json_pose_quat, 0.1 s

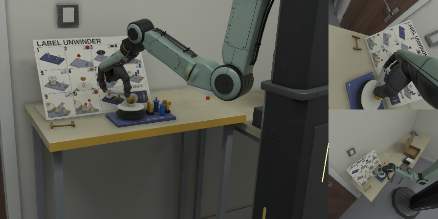R 573 126 962, 13 -25 -96, 91 41 2, 49, tips 20 11 149, 20 103 150, 8 54 76, -13 52 67. Base. Camera -688 893 1372, 75 -59 -31, -61 -79 4
{"arm": {"position": [0.573, 0.126, 0.962], "rotation": [0.126, 0.537, 0.831, -0.071], "gripper": 0.049, "thumb": [0.020, 0.011, 0.149], "index": [0.020, 0.103, 0.150], "middle": [0.008, 0.054, 0.076], "ring": [-0.013, 0.052, 0.067]}, "base": [0.000, 0.000, 0.000]}

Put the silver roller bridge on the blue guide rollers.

{"arm": {"position": [0.562, 0.071, 0.968], "rotation": [0.117, 0.640, 0.754, -0.092], "gripper": 0.034, "thumb": [0.022, 0.043, 0.144], "index": [0.023, 0.070, 0.145], "ring": [-0.013, 0.051, 0.068]}}
